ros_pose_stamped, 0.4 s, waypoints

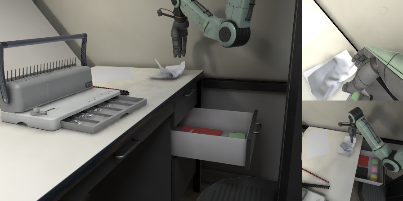R 447 -271 429, -6 22 -97, 28 -93 -23, 85, tips 20 4 149, 27 109 150, 5 108 150, -16 109 145. Camera -13 1172 619, 37 -89 -27, -92 -38 -3
pose: {position: {x: 0.4473, y: -0.2708, z: 0.4294}, orientation: {x: -0.983, y: -0.142, z: 0.012, w: 0.114}}
gripper: {position: 0.0852}
thumb: {thumb_x: 0.0196, thumb_y: 0.0041, thumb_z: 0.1492}
index: {index_x: 0.0274, index_y: 0.1086, index_z: 0.1499}
middle: {middle_x: 0.0049, middle_y: 0.1082, middle_z: 0.1501}
ring: {ring_x: -0.0160, ring_y: 0.1089, ring_z: 0.1451}

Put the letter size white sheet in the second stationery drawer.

pose: {position: {x: 0.4500, y: -0.2488, z: 0.4260}, orientation: {x: -0.989, y: -0.012, z: -0.001, w: 0.149}}
gripper: {position: 0.0856}
thumb: {thumb_x: 0.0196, thumb_y: 0.0042, thumb_z: 0.1492}
index: {index_x: 0.0274, index_y: 0.1084, index_z: 0.1499}
middle: {middle_x: 0.0050, middle_y: 0.1088, middle_z: 0.1501}
ring: {ring_x: -0.0155, ring_y: 0.1082, ring_z: 0.1450}
